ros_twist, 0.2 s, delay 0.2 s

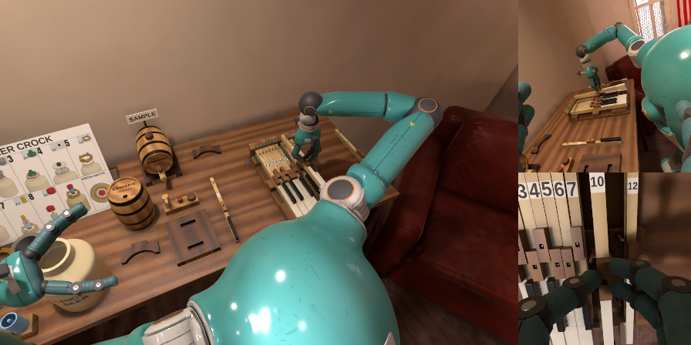R 348 -388 127, -2 -4 -100, -27 -96 5, 7, tips 0 -12 145, 12 12 147, -12 12 146. L 279 273 393, -8 -99 -7, -93 10 -35, 126, tips 0 75 145, 12 -74 147, -12 -74 147. Base. Camera -116 203 893, 51 -42 -75, -64 -77 0

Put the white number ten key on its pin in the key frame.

right_twist: {linear: {x: 0.000, y: 0.000, z: 0.000}, angular: {x: 0.00, y: 0.00, z: 0.00}}
right_gripper: {position: 0.000}
right_thumb: {thumb_x: 0.000, thumb_y: 0.000, thumb_z: 0.000}
right_index: {index_x: 0.000, index_y: 0.000, index_z: 0.000}
right_middle: {middle_x: 0.000, middle_y: 0.000, middle_z: 0.000}
left_twist: {linear: {x: 0.000, y: 0.000, z: 0.000}, angular: {x: 0.00, y: 0.00, z: 0.00}}
left_gripper: {position: 0.126}
left_thumb: {thumb_x: 0.000, thumb_y: 0.000, thumb_z: 0.000}
left_index: {index_x: 0.000, index_y: 0.000, index_z: 0.000}
left_middle: {middle_x: 0.000, middle_y: 0.000, middle_z: 0.000}
cmd_vel: {linear: {x: 0.000, y: 0.000}, angular: {z: 0.00}}
